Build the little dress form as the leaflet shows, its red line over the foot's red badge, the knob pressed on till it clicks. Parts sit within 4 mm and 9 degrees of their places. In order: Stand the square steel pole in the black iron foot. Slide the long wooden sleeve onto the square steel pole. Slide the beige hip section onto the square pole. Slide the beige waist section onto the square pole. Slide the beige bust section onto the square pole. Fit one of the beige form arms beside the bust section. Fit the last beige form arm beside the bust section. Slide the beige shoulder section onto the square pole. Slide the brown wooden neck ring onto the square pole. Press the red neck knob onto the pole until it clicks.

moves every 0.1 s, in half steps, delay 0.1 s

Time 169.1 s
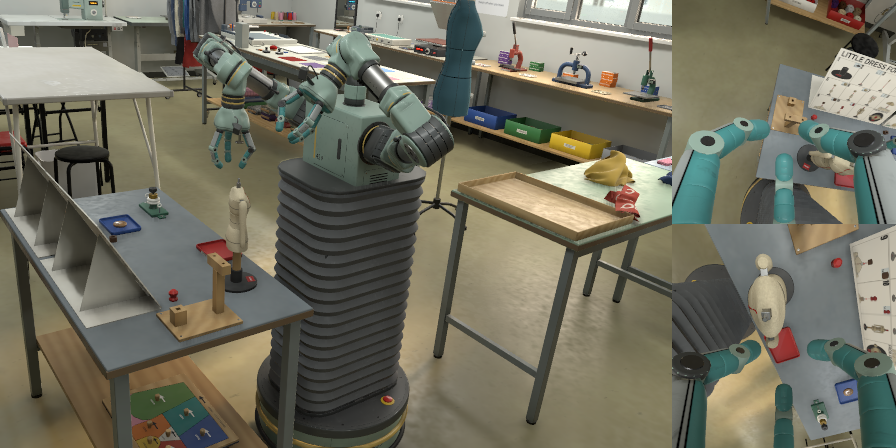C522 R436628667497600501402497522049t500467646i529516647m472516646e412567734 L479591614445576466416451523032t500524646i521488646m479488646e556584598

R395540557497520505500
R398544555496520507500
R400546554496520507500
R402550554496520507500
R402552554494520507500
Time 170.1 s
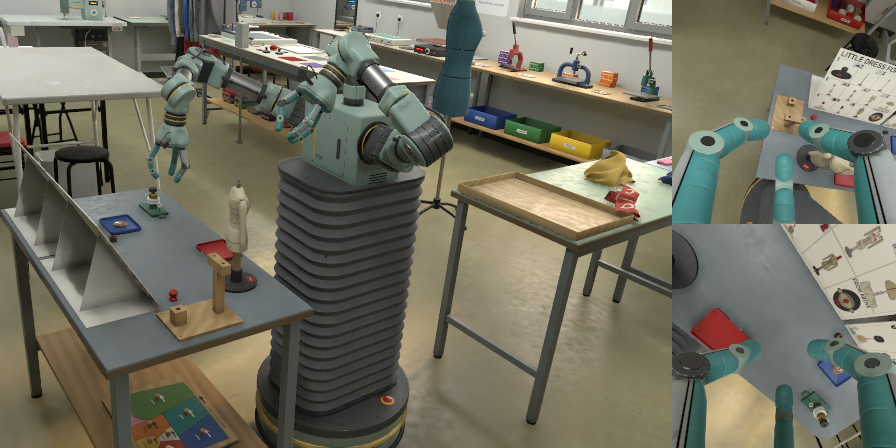C522 R386650692487599497416490554050t500467646i529517647m471517646e396583764 L478591614446576466416451523032t500524646i521488646m479488646e556584598

R409564550496520507500
R409566550496520507500
R412570548496520507500
R414574547494520507500
R417576543494518507500
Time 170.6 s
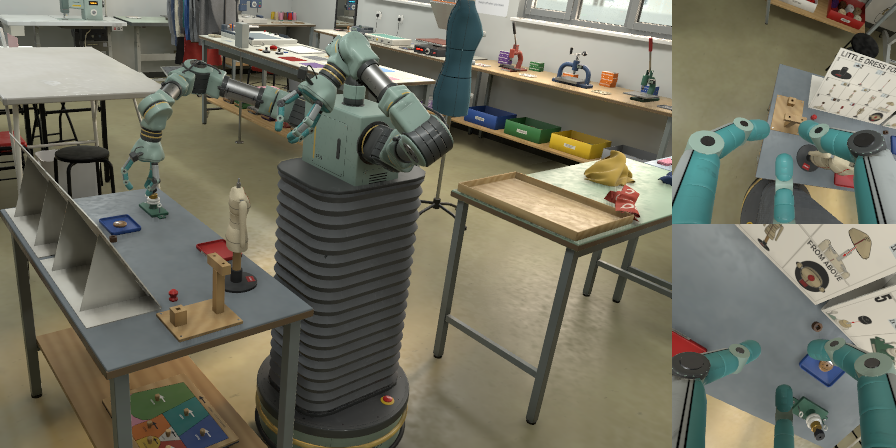C522 R364666704481598497427488567050t500467646i529517647m471517646e392594773 L478591614446576465416451523032t500524646i521488646m479488646e556584598

R422582540494518507500
R428586538496520507500
R444584531497518505500
R462576522497514505500
R481556512497510505500
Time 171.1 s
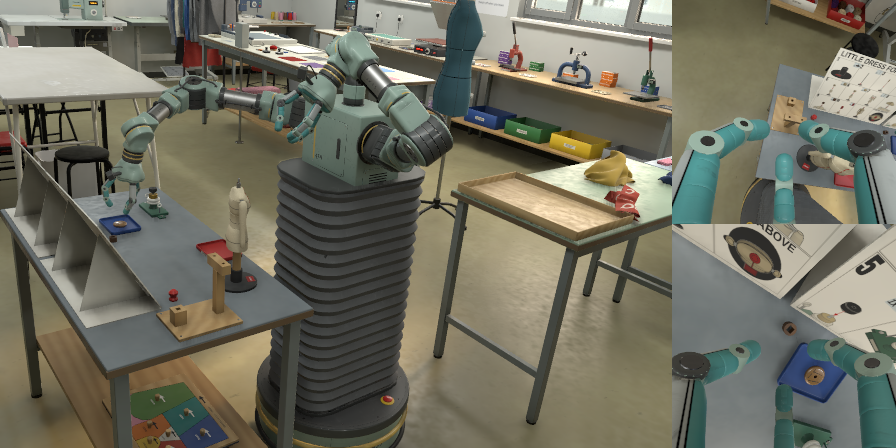C522 R346686713477597497438487578050t500467646i529517647m471517646e390608775 L478591614446576465416451523032t500524646i521488646m479488646e556584598

R492536507
R500514502500504502500
hold
hold
hold
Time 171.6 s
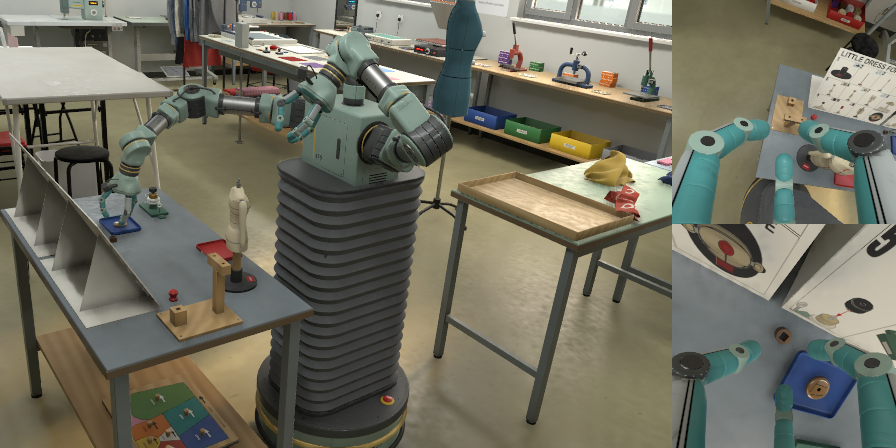C522 R343695714475597498443487581050t500467646i529517647m471517646e390613774 L478591614446577465416451523032t500524646i521488646m479488646e556584598

hold
hold
hold
R504496501
hold
R502496500
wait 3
R500510502t500505500i496498500m504498500
R496524501
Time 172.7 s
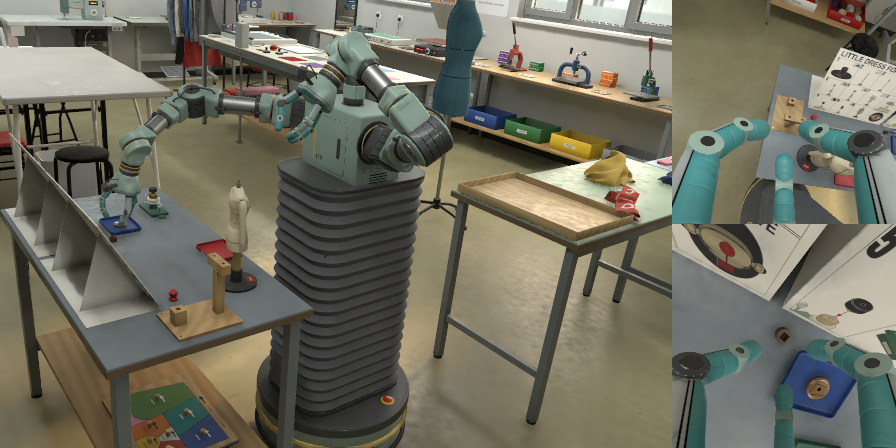C522 R344694714475597498443487581050t500467646i529517647m471517646e390613774 L478591614446577465416451523032t500524646i521488646m479488646e556584598

R489542502i496498500
R487548501498498502500t500501500i499499500m500499500
R487548501t500504499i495497498m504497499
R492540500t500502500i498499500m502499500
R494532499500500500500t500502499i497498499m503499499
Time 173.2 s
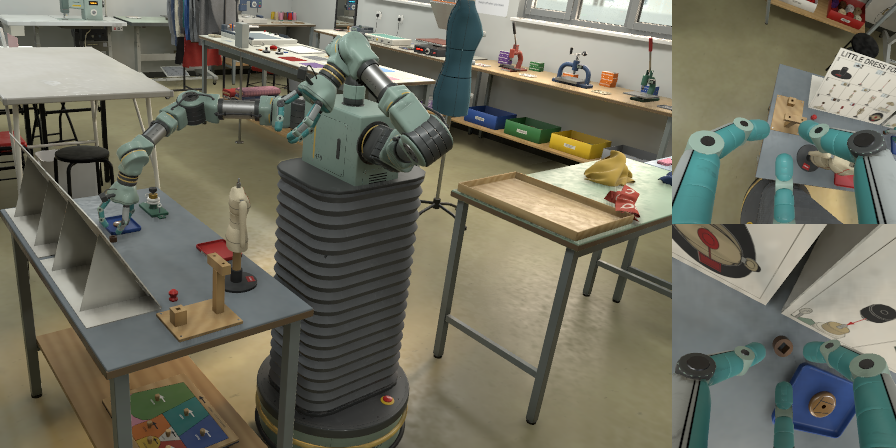C522 R341704714474597497442487581040t500472646i524514646m475514646e390619772 L478591614446577465416451523032t500524646i521488646m479488646e556584598

R494526499t500499501i500500501m500500501
R496522501t500502499i497498499m503498499
R496516501t500505499i494497498m506497498
Rt500499500i501501500m500500501
R500502500i503502501
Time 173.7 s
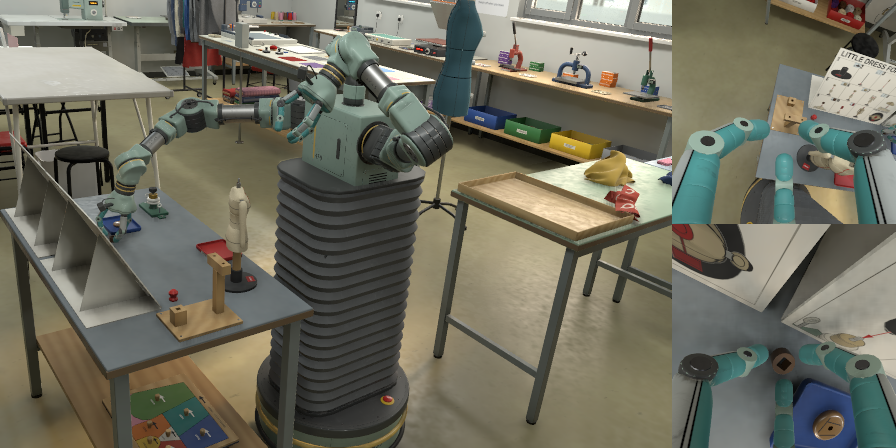C522 R339710714474597497442487581034t500475646i521512646m478513646e390624769 L478591614446577465416451523032t500524646i521488646m479488646e556584598

R502498500
Rt500499501i502501501m498501500
hold
Rt500503501i497498501m504497500
Rt500505500i496498500m504498500
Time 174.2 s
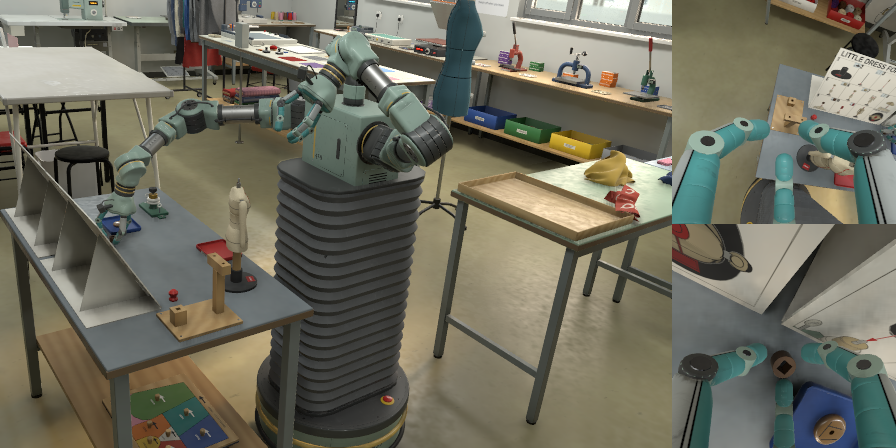C522 R339711713474597497442487581037t500473647i523513647m477513646e390624769 L478591614446576465416451523032t500524646i521488646m479488646e556584598

Rt500506500i496497500m504498500
Rt500506500i495497500m505497500
Rt500506500i495497500
Rt500506500i495497500m504497500
Rt500506500i495497500m505497500
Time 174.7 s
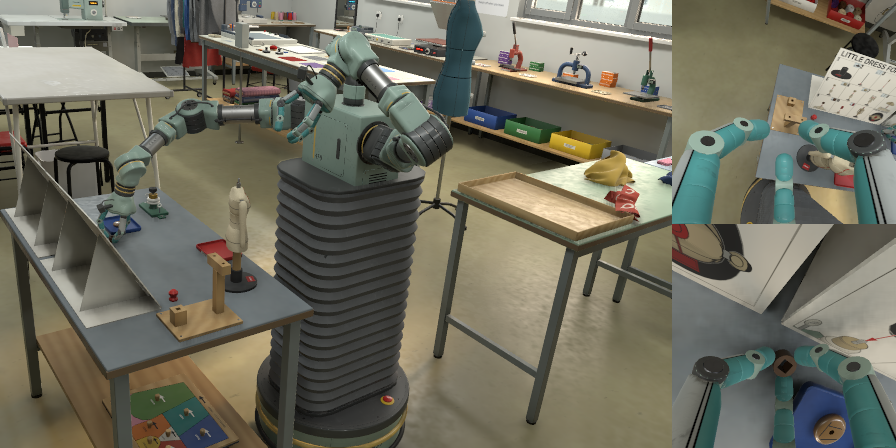C522 R339711714474597497442487581023t500481647i517510647m483510647e390624769 L478591614446577465416451523032t500524646i521488646m479488646e556584598

Rt500503498i496498498m504498498
Rt500505496i492495495m508495495
hold
Ri493496496m507496496
Rt500506498m507497497
hold
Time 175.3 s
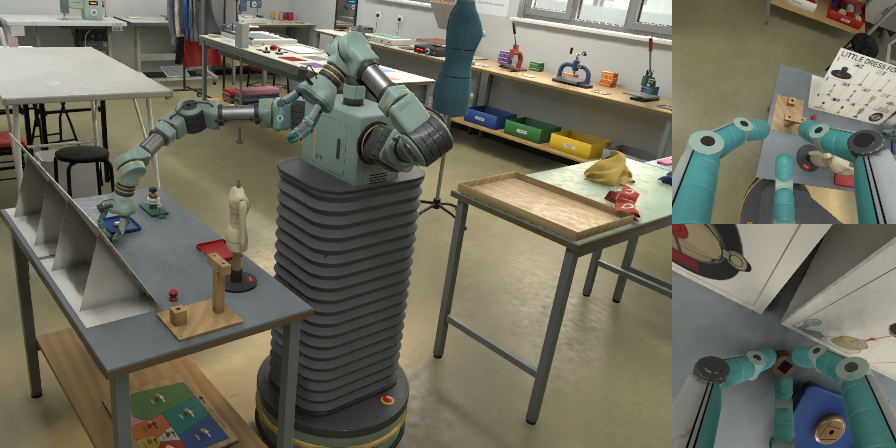C522 R339711714474597497442487581019t500483646i515508646m485508646e390624769 L478591614446577465416451523032t500524646i521488646m479488646e556584598

hold
R504478501
R506458499500498500500
R520432494500490500500
R540420484500482500500
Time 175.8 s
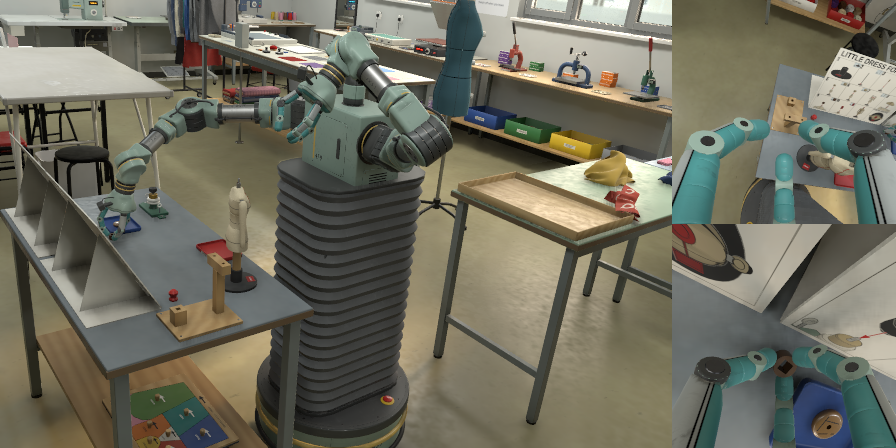C522 R339708713474597497442487580019t500483646i516509646m485509646e390622770 L478591614446577465416451523032t500524646i521488646m479488646e556584598

R563412475500470500500
R579410466500464500500
R586410463500458500500
R589410460500458500500
R589414460500458498500
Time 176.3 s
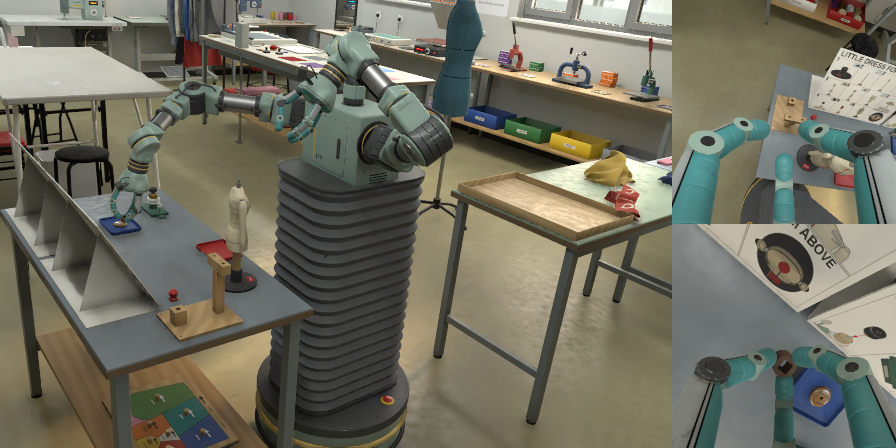C522 R353689707475596491425487565019t500484646i516509646m485509646e390609776 L478591614446576465416451523032t500524646i521488646m479488646e556584598

R591416460500458498500
R591416460500458498500
R593416459500458500500
R593418457500458500500
R595422457500458500500
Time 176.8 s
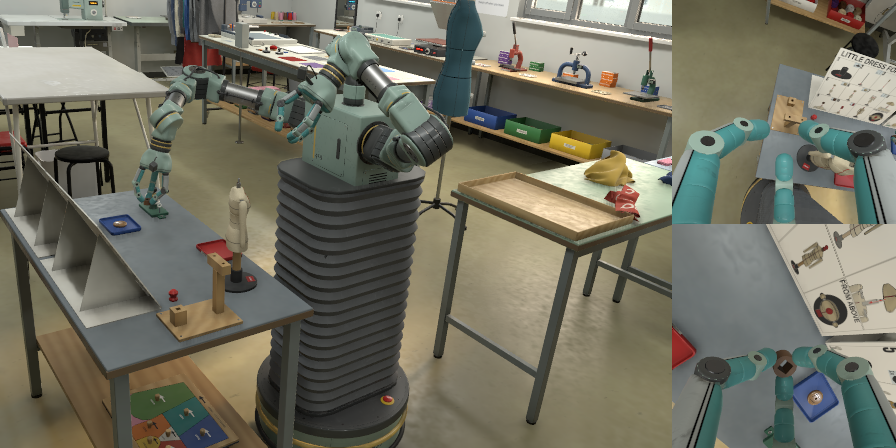C522 R372671698479596484409487539019t500484646i516509646m485509646e392597776 L478591614446577465416451523032t500524646i521488646m479488646e556584598

R597424458502458498500
R598426456500458498500e515448460
R598428456500458498500
R600430454500458500500
R602432455500456500500
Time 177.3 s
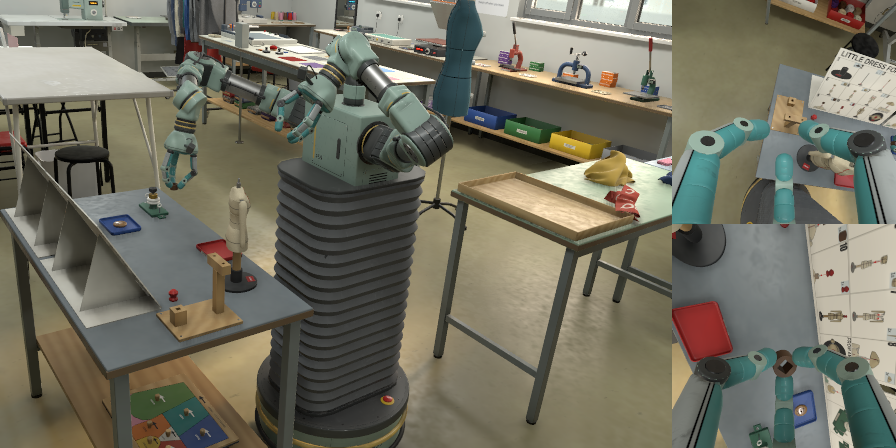C522 R396652686487596477401487503019t500484646i516509646m485509646e395585769 L478591614446577465416451523032t500524646i521488646m479488646e556584598

R602434453500456500500t500505498i492497497m506495497
R602438453500458498500
R604442453500458498500
R604444453500458500500
R602448455500460500500
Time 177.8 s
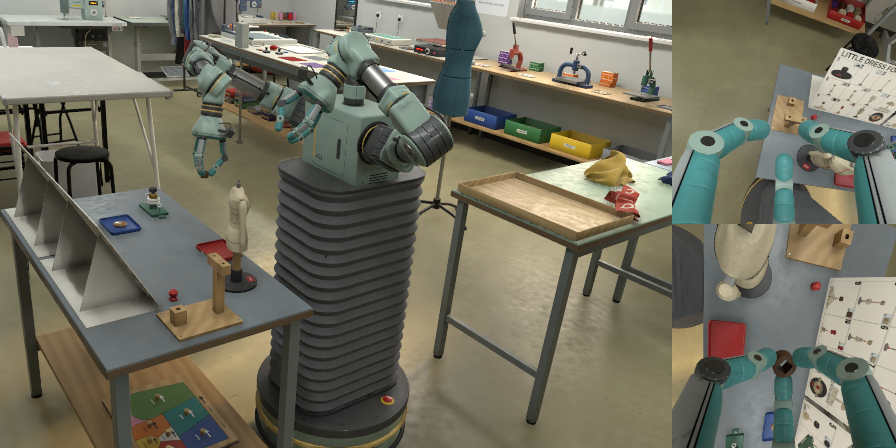C522 R420638675495597475406487469019t500483646i515509646m484508646e400575756 L478591614446577465416451523032t500524646i521488646m479488646e556584598

R591458460500464500500
R573468467500472498500
R550478478498480498500
R529486490498488498500i494496497m508497497
R513492499
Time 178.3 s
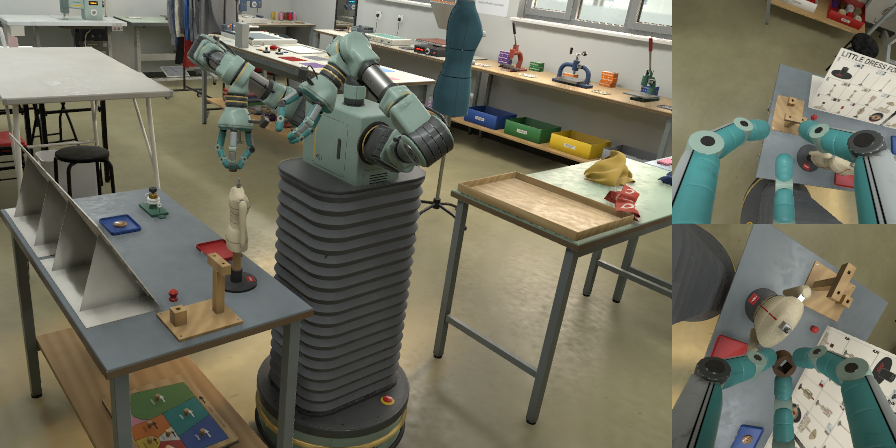C522 R439629666501597475417487446019t500483646i515509646m484508646e407569743 L479591614446576466416451523032t500524646i521488646m479488646e556584598

hold
hold
R502498502
hold
hold
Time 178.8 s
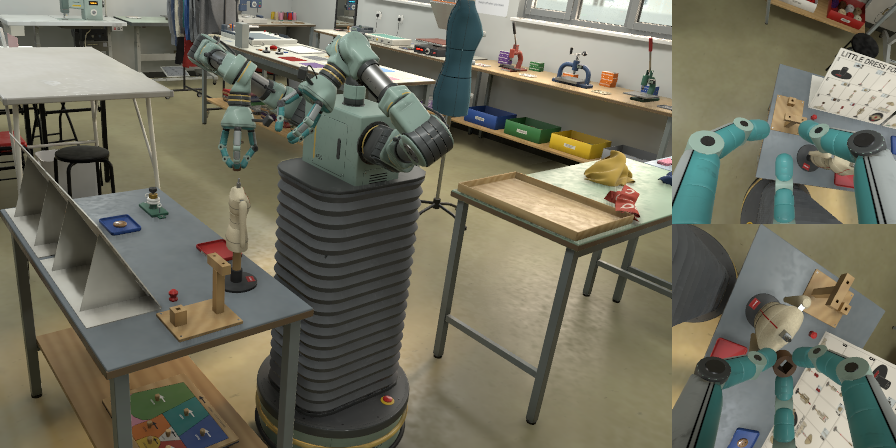C522 R442628665503597474418487444019t500483646i515509646m485509647e407569743 L478591614446576466416451523032t500524646i521488646m479488646e556584598

hold
R499498506
hold
hold
R499498504
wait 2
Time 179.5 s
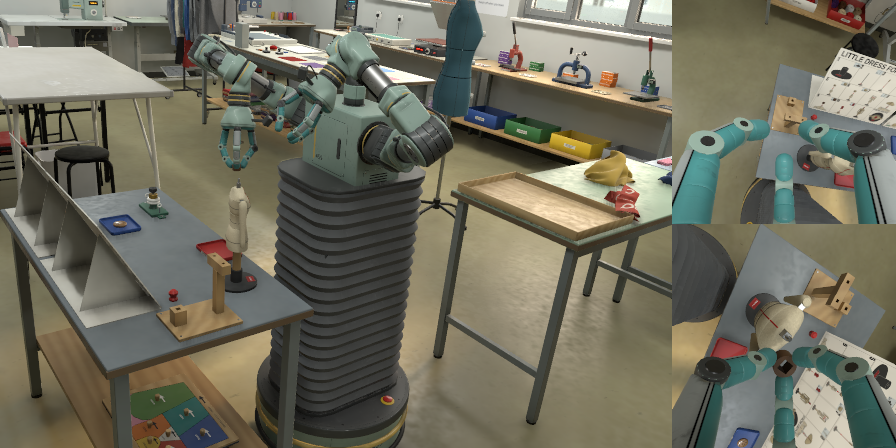C522 R441628665503597474418487444019t500483646i515509647m485509647e407569743 L478591614446576466416451523032t500524646i521488646m479488646e556584598

R506504489
R513508476500502500500
R514512474
R510512484
R506514493
R502516500
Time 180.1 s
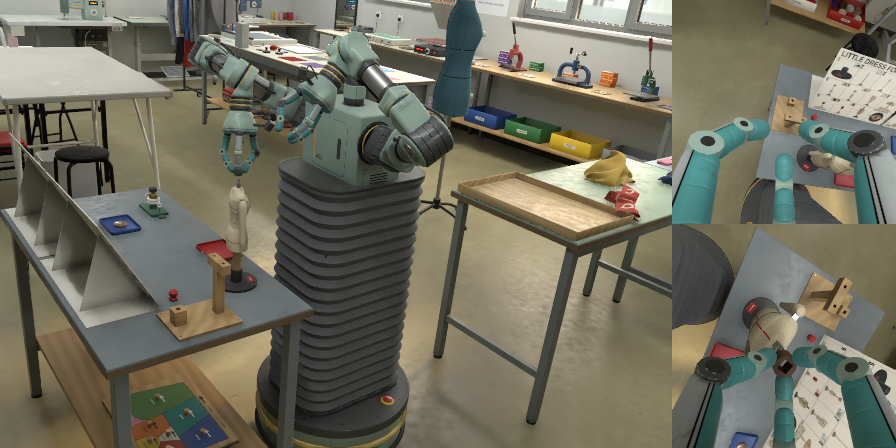C522 R443630661503597475418487444019t500483646i515509647m485509647e409570738 L479591614446577466416451523032t500524646i521488646m479488646e556584598

R501518504
R499518504
R499518504
R502518502
R502518502
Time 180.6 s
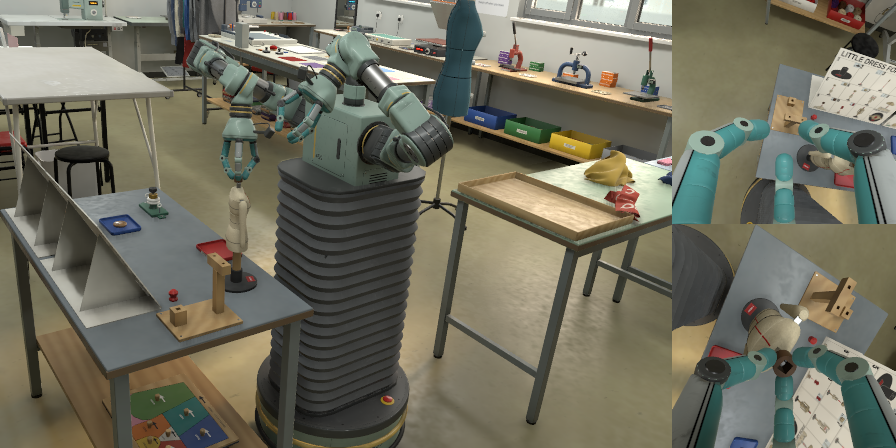C522 R443635661503597474418487444019t500483646i515509647m485509647e408573737 L478591614446576465416451523032t500524646i521488646m479488646e556584598

R501518504
hold
R499504504
hold
hold
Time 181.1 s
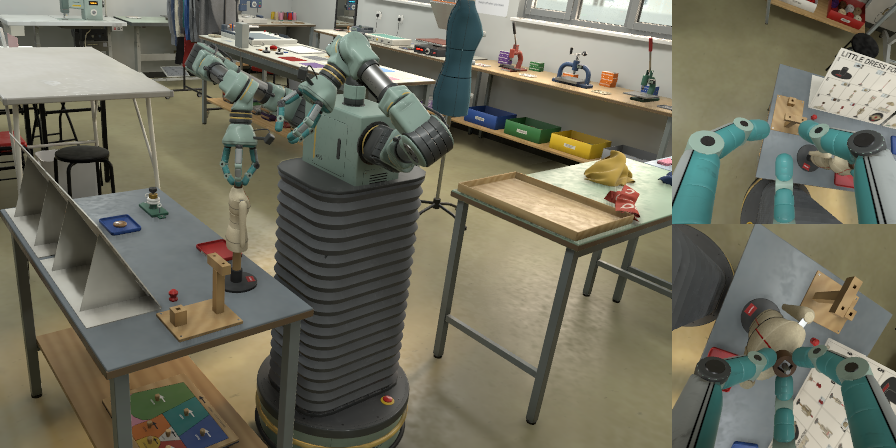C522 R443639661503597474418487444019t500483646i515509647m485509647e407575736 L478591614446577466416451523032t500524646i521488646m479488646e556584598

Rt500502499i497498498m504498498
Rt500501500i499500500m501500500
Rt500498500i501501500m499501500
Rt500497500i502501500m497501500
Rt500496500i503502500m496502500
Rt500492500i507504500m493504500
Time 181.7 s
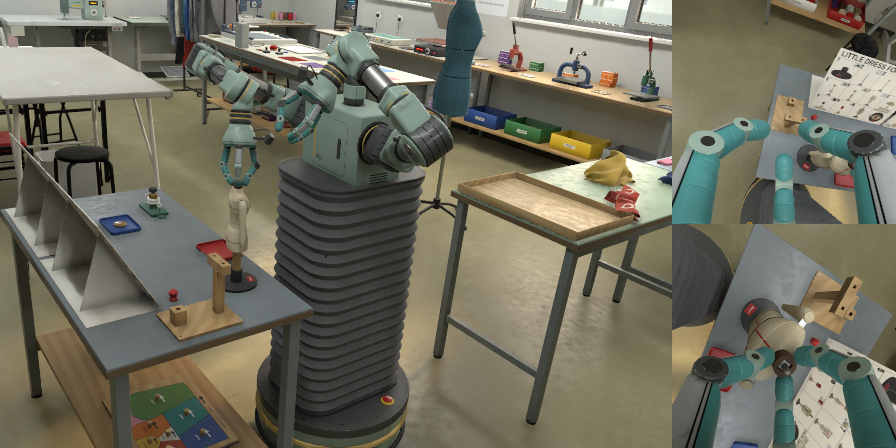C522 R443639661503597474418487444023t500481647i517510647m483510647e407575736 L478591614446576466416451523032t500524646i521488646m479488646e556584598

Ri505503500m495503500
hold
hold
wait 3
R501478506t500499500i501501500m499501500
R500456508
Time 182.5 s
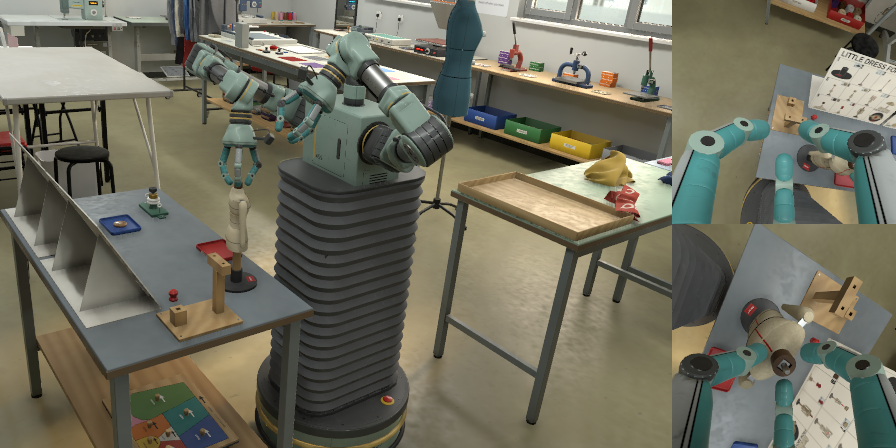C522 R443639661503597474418487444037t500473647i523513647m477513647e407575736 L478591614446576466416451523032t500524646i521488646m479488646e556584598

R499430512
R493422515498504498500
R465448519499514496500
R432490520498528491500
R409534515498536489500
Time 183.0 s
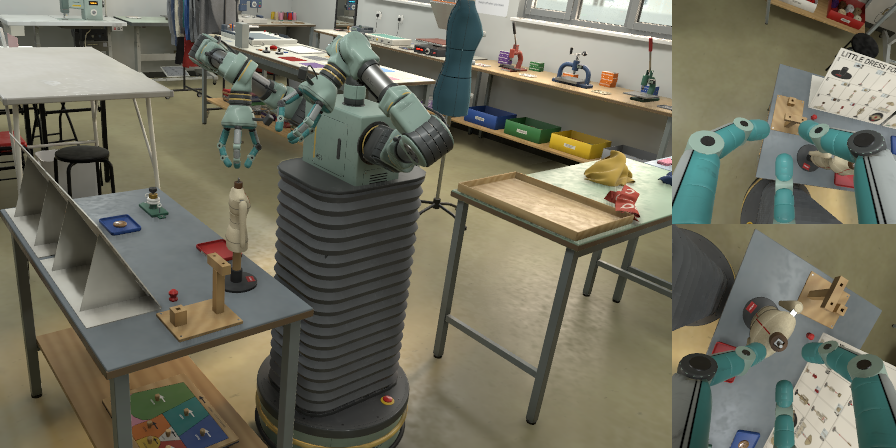C522 R441626663503596473416488447039t500473647i524514647m476514647e408569741 L479591614446576466416451523032t500524646i521488646m479488646e556584598

R403558505499542487500
R410574493499542487500
R420582481497542487500
R433588469496542489500
R445594461496542489500
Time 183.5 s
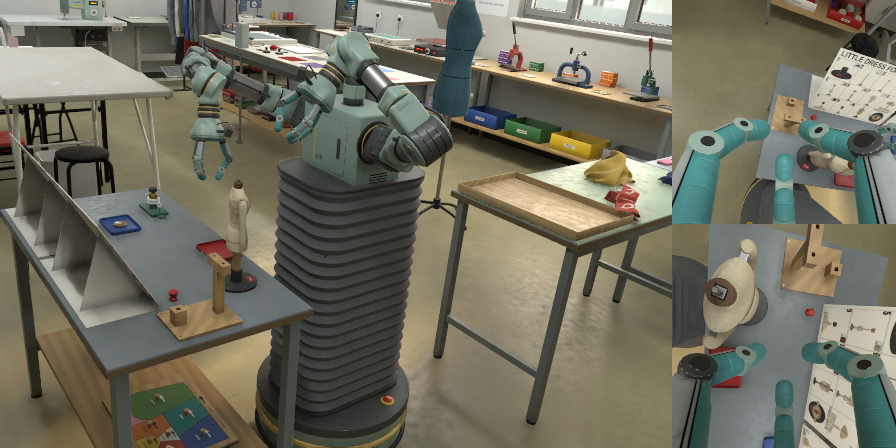C522 R420639662504596472403497476039t500473647i524514647m476514647e400580747 L478591614446577466416451523032t500524646i521488646m479488646e556584598

R458600456496544489500
R465602453496544489500
R473604453496542489500
R480604453496542489500
R484606453496542489500
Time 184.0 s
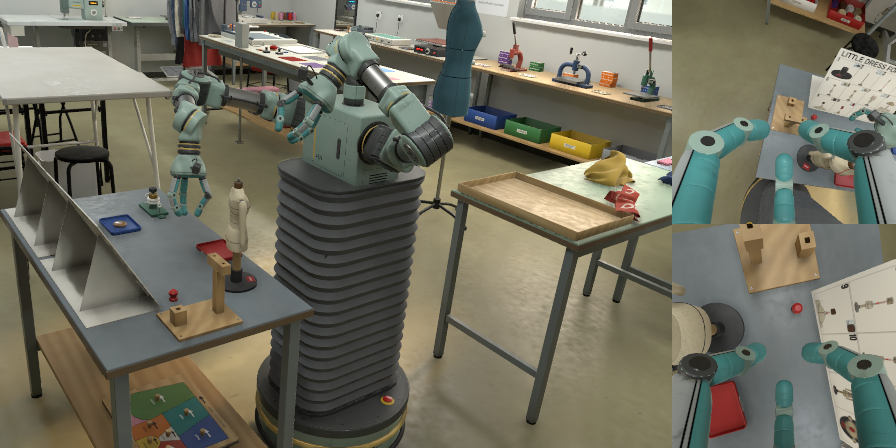C522 R410663651503595469401506511039t500473647i524514647m476514647e397597739 L478591614446577465416451523032t500524646i521488646m479488646e556584598

R488604452496542489500
R491600455496540491500
R494588460498536491500
R496566471497528493500
R498542481497518495500
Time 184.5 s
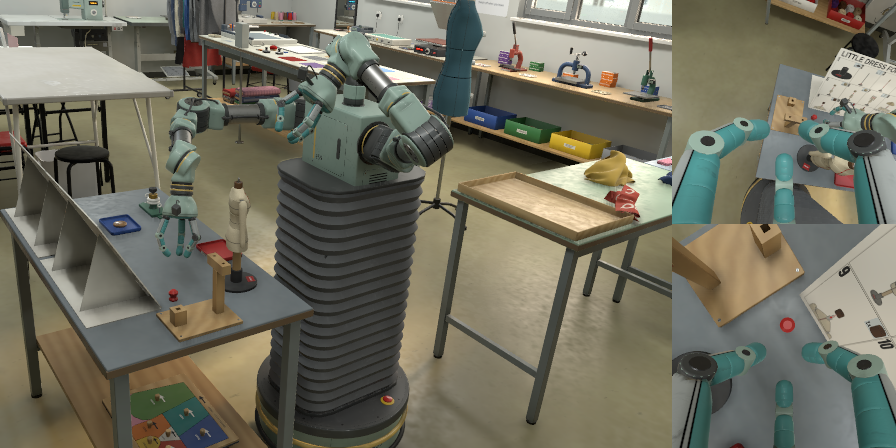C522 R407687640500594467410515542039t500473647i524514647m476514647e400615728 L478591614446577466416451523032t500524646i521488646m479488646e556584598

R499520494
hold
hold
R502498502500500500500
hold
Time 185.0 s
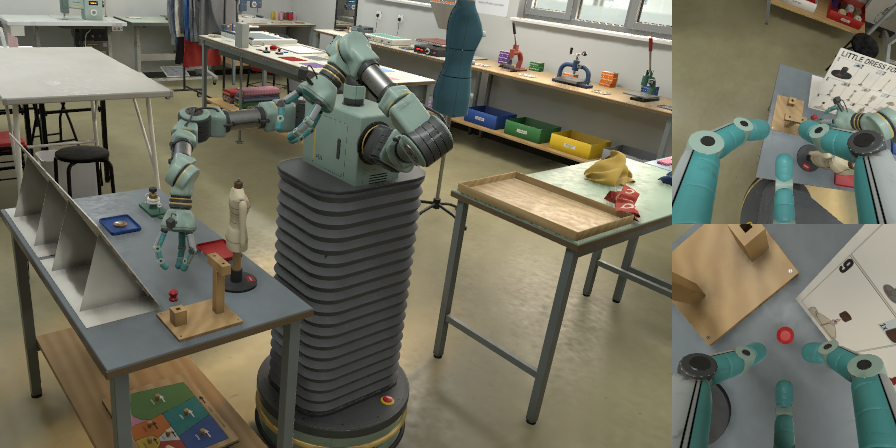C522 R406693637500594466414518548039t500473647i524514647m476514647e401620726 L478591614446576466416451523032t500524646i521488646m479488646e556584598

hold
hold
R501496504
R500506500
R497522493
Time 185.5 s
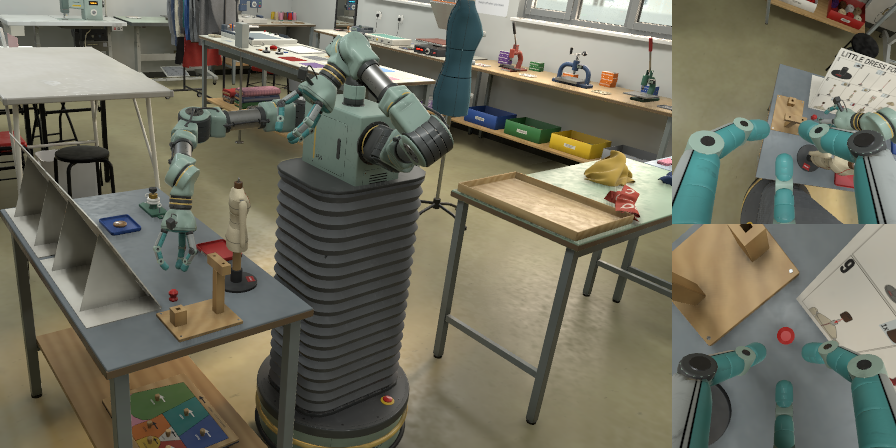C522 R407693637500594466414518549039t500473647i524514647m476514647e401620726 L478591614446577466416451523032t500524646i521488646m479488646e556584598

R497542487500502500500
R498552481500502502500
R498552481
R499544485
R500534490
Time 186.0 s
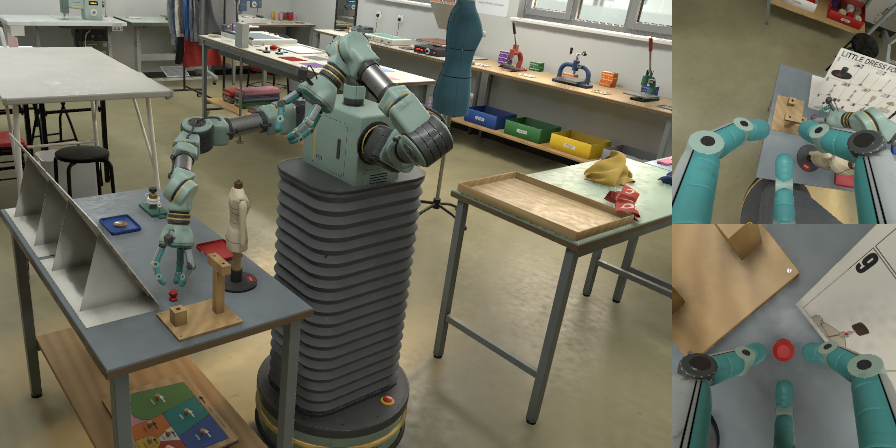C522 R406703634499594466415517549039t500473647i524514647m476514647e404626722 L478591614446577466416451523032t500524646i521488646m479488646e556584598

R500526492
R501520496
hold
hold
R502498502
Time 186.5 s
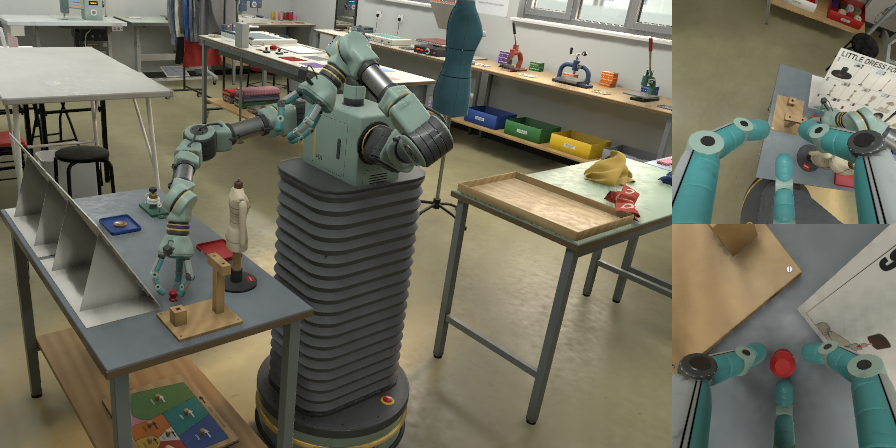C522 R406709631499594466415517549039t500473647i524514647m476514647e407631719 L478591614446576466416451523032t500524646i521488646m479488646e556584598

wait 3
Rt500505500i496497500m504497500
Rm505497500
Rt500505500i495497500
Rt500505500i495497500m505497500
Rt500505500i495497500m505497500
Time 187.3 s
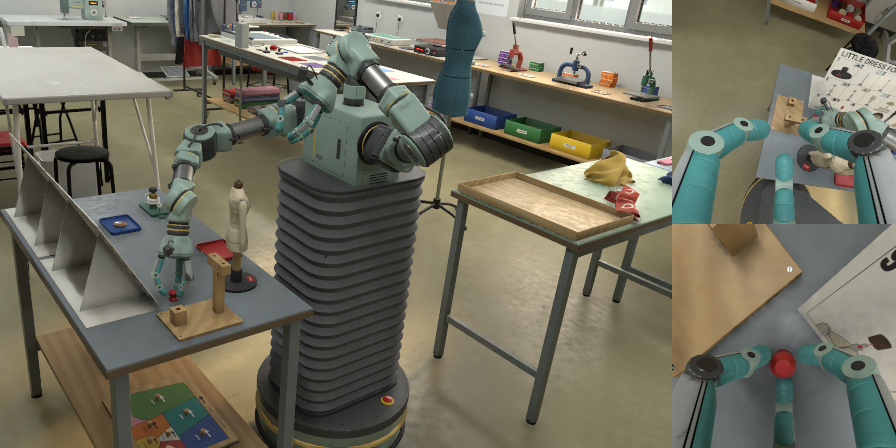C522 R406709631499594466415517549029t500478647i519511647m480511647e407631719 L478591614446577466416451523032t500524646i521488646m479488646e556584598

Rt500505500i495497500m505497500
Rt500501500i497499500m501499500
Rt500506497i492496496m508495496
Rt500512494i485492491m515491491
Ri486492492
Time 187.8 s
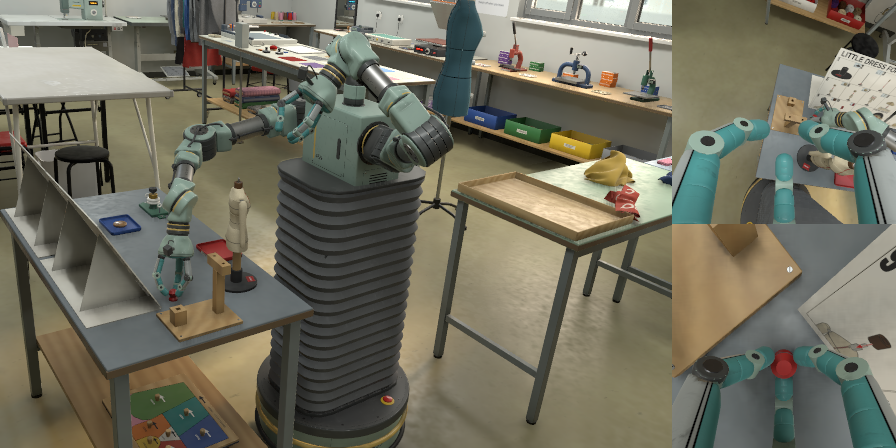C522 R406709631499594466415517549021t500482647i516509647m483509647e407631719 L478591614446576466416451523032t500524646i521488646m479488646e556584598

Rt500510495m514492492
Ri488492493
hold
hold
hold
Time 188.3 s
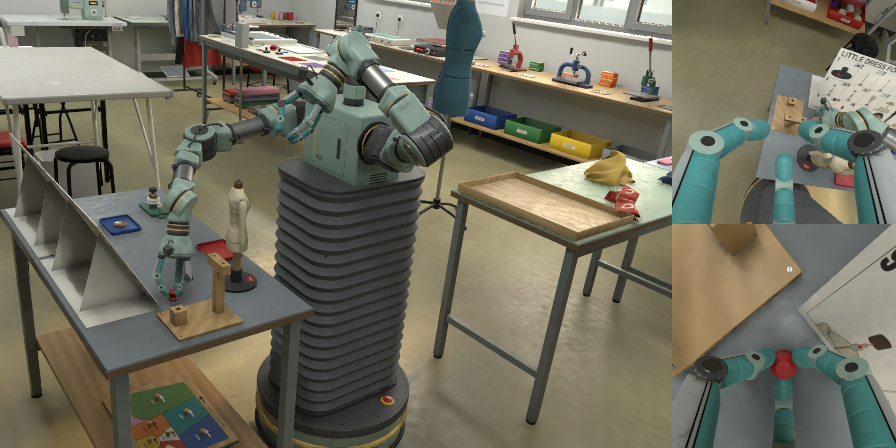C522 R406709631499594466415517549020t500482646i515509646m484509646e407631719 L478591614446577466416451523032t500524646i521488646m479488646e556584598

R501478504
R501456506
R500428518500496500500
R501412533500494500500
R503398552500490500500
R505392561500488500500
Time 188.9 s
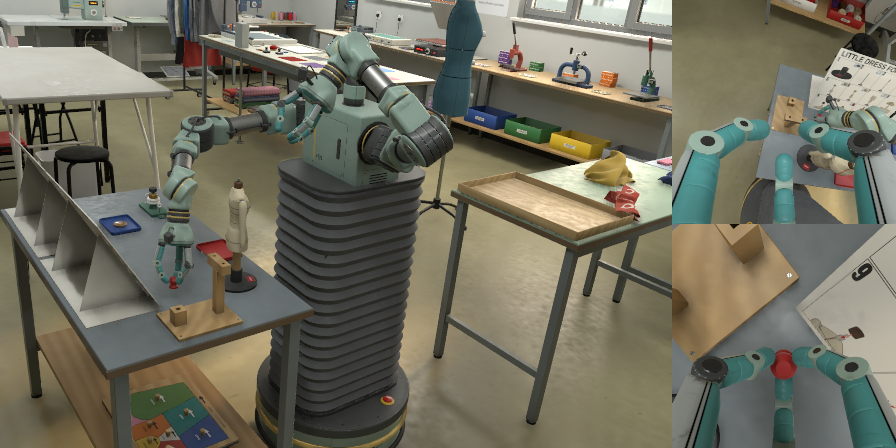C522 R406699634499594466414517548020t500482646i515509646m484509646e403624722 L478591614446577466416451523032t500524646i521488646m479488646e556584598

R508388565500486498500t500512495i486492492m515492492
R513386564500484498500t500513494i484490491m517491491
R517386561500484498500t500515493i482489489m519489489
R522386560500486500500
R526386557502486500500
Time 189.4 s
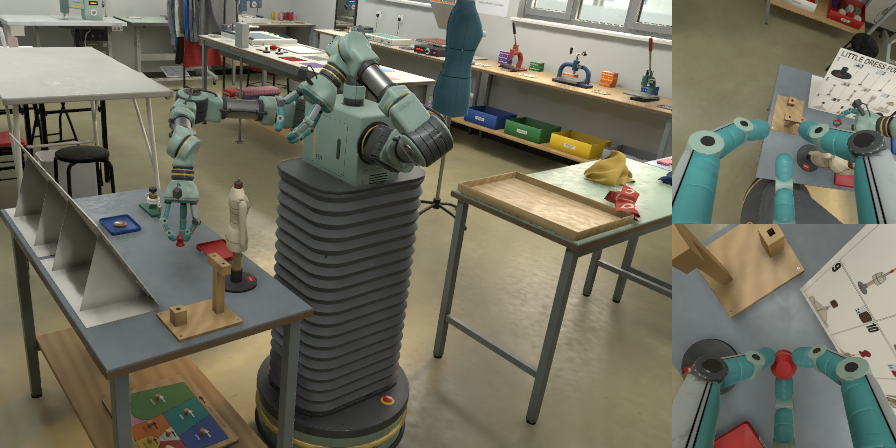C522 R408674648503594465409517538020t500482646i515508646m484509646e396606737 L478591614446576466416451523032t500524646i521488646m479488646e556584598

R531384556502486498500
R538386551502484498500
R545388549500486498500
R555392547500486500500
R564396545500486500500
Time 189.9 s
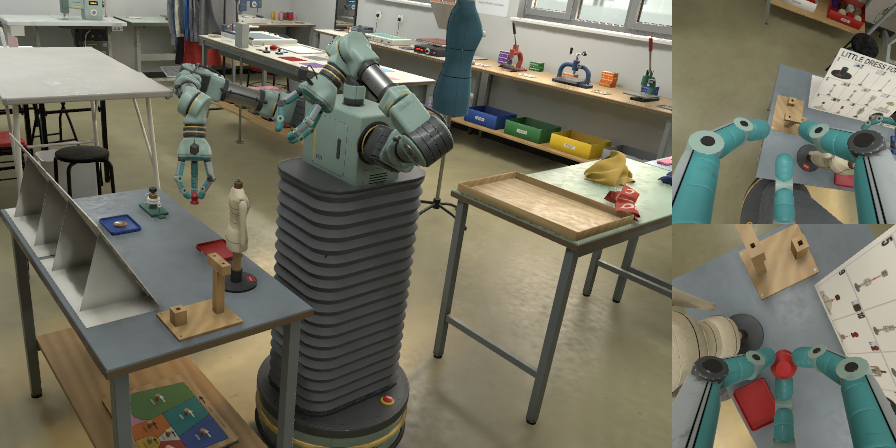C522 R414650659507594466406517528019t500482646i515508646m484509646e396590748 L478591614446576466416451523032t500524646i521488646m479488646e556584598

R577408539500484500500
R587420531500486498500e522446503
R589444522502488498500
R583466514502490498500
R562486507500492500500
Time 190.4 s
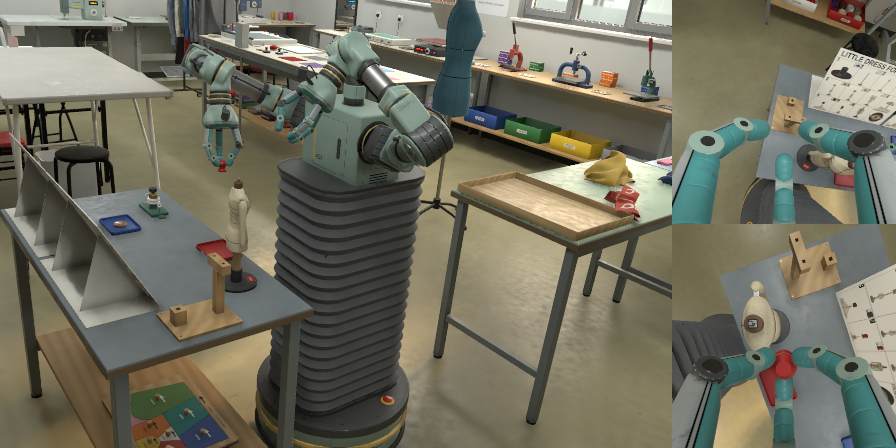C522 R433627668511594467403517517019t500482646i515508646m484509646e400577752 L478591614446577466416451523032t500524646i521488646m479488646e556584598

R540494505
R518498504
R507498504500498498500
hold
hold
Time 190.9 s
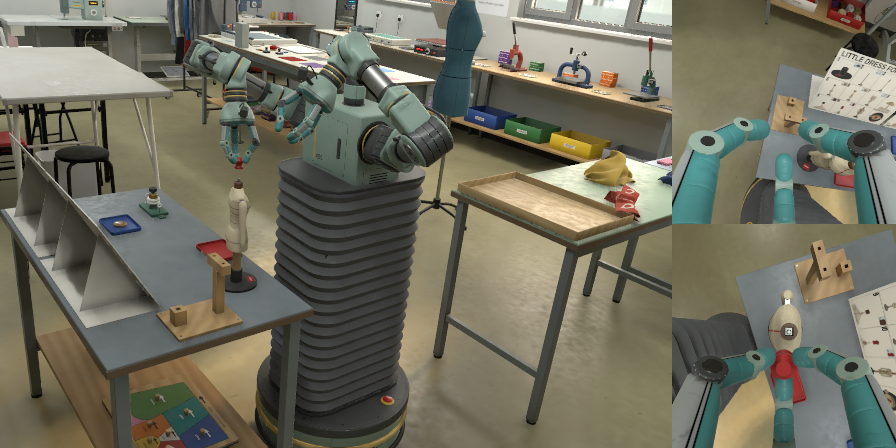C522 R442626668512594468402517513019t500482646i515508646m484509646e402574749 L478591614446577466416451523032t500524646i521488646m479488646e556584598

hold
R503502488502500500500
R506506473504500501500
R506510462
R506510464504500501500
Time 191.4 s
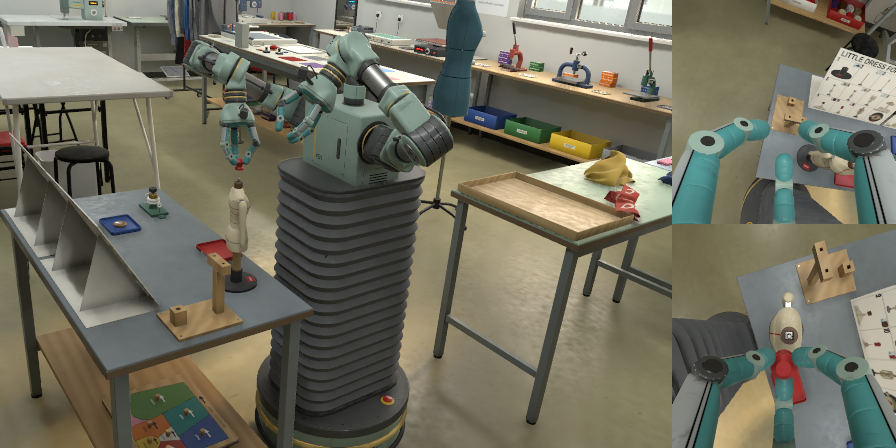C522 R443627666513594469402517513019t500482646i515508646m484509646e403575746 L478591614446576465416451523032t500524646i521488646m479488646e556584598

R503512476
R502512490
R500514500
R501514504
R501510504
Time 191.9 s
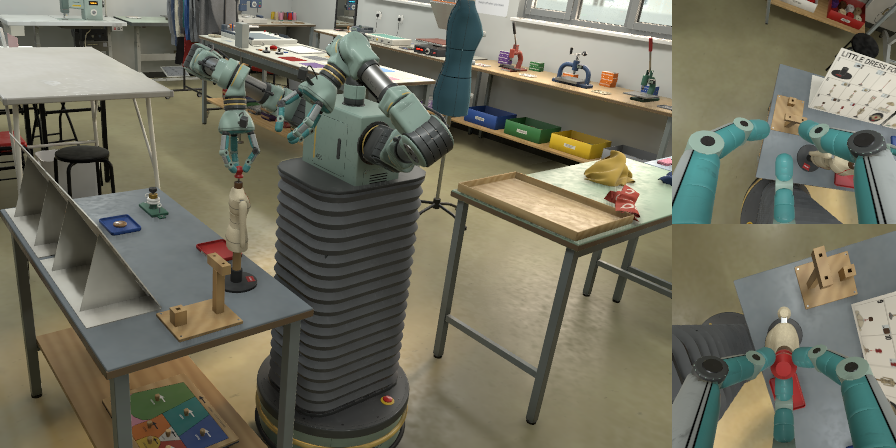C522 R443630660512595471402517513019t500482646i515508646m484509646e404576740 L478591614446577466416451523032t500524646i521488646m479488646e556584598

hold
hold
hold
hold
R501502504t500517491i479488487m521486486
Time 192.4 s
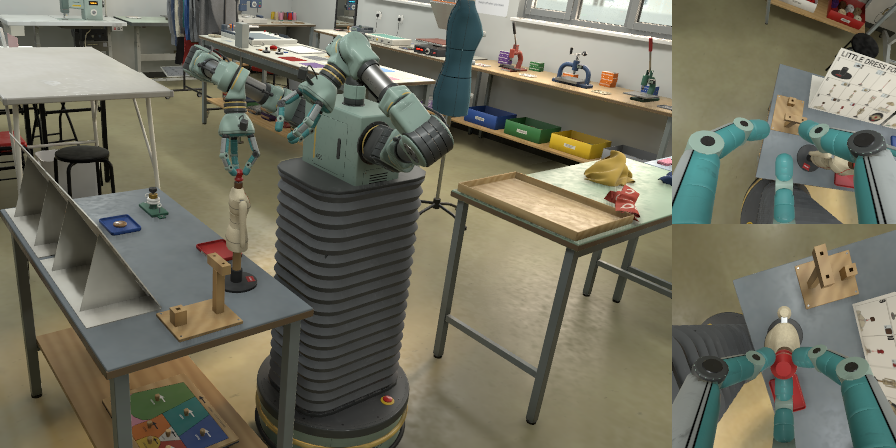C522 R443632660512595471402517513019t500482646i515508646m484509646e404577740 L479591614446576466416451523032t500524646i521488646m479488646e556584598

R501508506t500523487i473485481m527483480
R499516504i472484480m528483479
R499518504
R501520504t500523487
R501524504
